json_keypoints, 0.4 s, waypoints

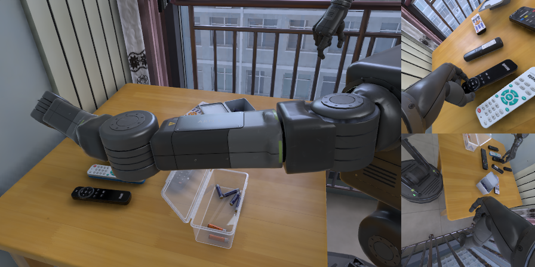R 448 -270 189, 0 -26 -97, 0 97 -26, 41, tips 15 8 117, 15 85 118, 7 44 74, -10 40 66, -21 39 59. L 594 475 30, -2 -1 -100, -58 82 0, 16, tips 15 -28 124, 15 -74 125, 6 -45 63, -10 -43 56, -22 -42 51. Base. Camera -157 599 573, 70 -42 -58, -54 -84 -5
{"right": {"points": [448.5, -239.1, 304.7, 448.2, -299.5, 196.6, 448.2, -240.3, 180.8], "thumb": [15.4, 8.3, 117.0], "index": [14.8, 85.4, 117.9], "middle": [6.5, 43.6, 74.1], "ring": [-10.0, 40.3, 66.1], "little": [-21.3, 38.5, 59.1]}, "left": {"points": [596.4, 476.9, 149.9, 583.5, 490.2, 29.9, 604.6, 460.4, 29.9], "thumb": [14.8, -28.0, 124.1], "index": [15.0, -73.7, 125.0], "middle": [6.3, -45.4, 62.6], "ring": [-10.0, -42.8, 56.2], "little": [-22.3, -42.1, 51.2]}, "base": [0.0, 0.0, 0.000]}

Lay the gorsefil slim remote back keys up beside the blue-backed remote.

{"right": {"points": [448.5, -239.4, 304.7, 448.2, -299.6, 196.5, 448.2, -240.5, 180.8], "thumb": [14.7, 8.3, 117.3], "middle": [6.6, 43.7, 74.2], "little": [-20.4, 38.6, 58.7]}, "left": {"points": [595.3, 475.7, 139.4, 588.8, 483.8, 19.4, 601.0, 466.7, 19.4], "thumb": [17.2, -44.1, 119.9], "index": [16.9, -57.5, 121.4], "middle": [6.3, -45.4, 62.5], "ring": [-10.1, -43.2, 56.4], "little": [-21.8, -41.9, 51.8]}, "base": [-0.2, 0.0, 0.000]}
